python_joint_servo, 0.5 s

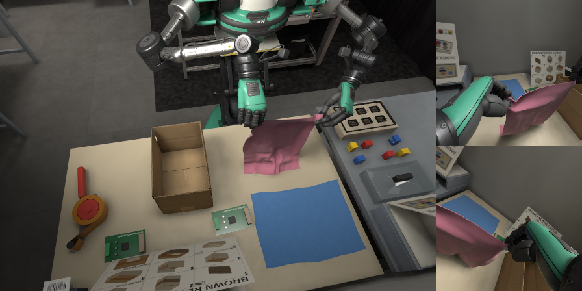R joints 81 42 -62 109 49 -90 57, 546 -122 1108, 10 -1 -100, 100 0 10, 0, tips 14 58 117, 22 55 126, 4 52 124, -12 49 122, -28 51 110. L joints 51 53 -43 111 66 -49 60, 546 96 1075, 7 -70 -71, -100 -1 -8, 0, tips 15 -55 119, 21 -60 127, 3 -55 126, -13 -49 122, -27 -51 109. Torso joints 297. Base. Camera 964 -307 1711, -50 9 -86, 17 99 0
right.servo_j([1.406, 0.733, -1.078, 1.905, 0.848, -1.566, 0.993])
right.gripper.move(0.000)
right.move_thumb(0.014, 0.058, 0.117)
right.move_index(0.022, 0.055, 0.126)
right.move_middle(0.004, 0.052, 0.124)
right.move_ring(-0.012, 0.049, 0.122)
right.move_little(-0.028, 0.051, 0.110)
left.servo_j([0.899, 0.931, -0.747, 1.941, 1.149, -0.856, 1.047])
left.gripper.move(0.000)
left.move_thumb(0.015, -0.055, 0.119)
left.move_index(0.021, -0.060, 0.127)
left.move_middle(0.003, -0.055, 0.126)
left.move_ring(-0.013, -0.049, 0.122)
left.move_little(-0.027, -0.051, 0.109)
torso.move(0.297)
base.move(0.000, 0.000, 0.000)

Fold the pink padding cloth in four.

right.servo_j([1.333, 0.799, -1.088, 2.040, 0.823, -1.570, 1.068])
right.move_thumb(0.019, 0.075, 0.105)
right.move_index(0.019, 0.033, 0.115)
right.move_middle(0.005, 0.043, 0.120)
right.move_little(-0.028, 0.052, 0.110)
left.servo_j([0.797, 1.027, -0.761, 2.057, 1.091, -0.772, 1.120])
left.move_thumb(0.020, -0.076, 0.105)
left.move_index(0.020, -0.033, 0.114)
left.move_middle(0.005, -0.044, 0.120)
torso.move(0.298)
